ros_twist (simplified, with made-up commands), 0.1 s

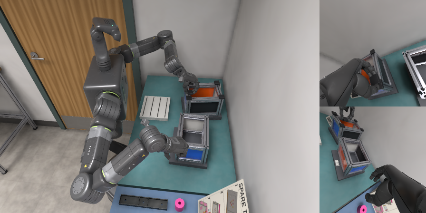R 300 -400 1132, 0 0 -100, 91 42 0, 43, tips 15 18 124, 24 75 126, 6 76 125, -10 40 66, -22 39 59. L 438 31 1102, 1 1 -100, -99 -15 -1, 27, tips 15 -25 124, 24 -67 125, 6 -67 125, -10 -42 56, -22 -42 51. Base. Camera 231 -885 1904, 2 71 -70, 100 -6 -3

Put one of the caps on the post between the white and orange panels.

right_twist: {linear: {x: -0.003, y: -0.001, z: 0.000}, angular: {x: 0.00, y: 0.00, z: 0.00}}
right_gripper: {position: 0.043}
right_thumb: {thumb_x: 0.000, thumb_y: 0.000, thumb_z: 0.000}
right_index: {index_x: 0.000, index_y: 0.000, index_z: 0.000}
right_middle: {middle_x: 0.000, middle_y: 0.000, middle_z: 0.000}
right_ring: {ring_x: 0.000, ring_y: 0.000, ring_z: 0.000}
right_little: {little_x: 0.000, little_y: 0.000, little_z: 0.000}
left_twist: {linear: {x: -0.126, y: -0.233, z: -0.002}, angular: {x: 0.03, y: 0.03, z: -0.71}}
left_gripper: {position: 0.012}
left_thumb: {thumb_x: 0.000, thumb_y: 0.000, thumb_z: 0.000}
left_index: {index_x: 0.000, index_y: 0.000, index_z: 0.000}
left_middle: {middle_x: 0.000, middle_y: 0.000, middle_z: 0.000}
left_ring: {ring_x: 0.000, ring_y: 0.000, ring_z: 0.000}
left_little: {little_x: 0.000, little_y: 0.000, little_z: 0.000}
cmd_vel: {linear: {x: 0.000, y: 0.000}, angular: {z: 0.00}}
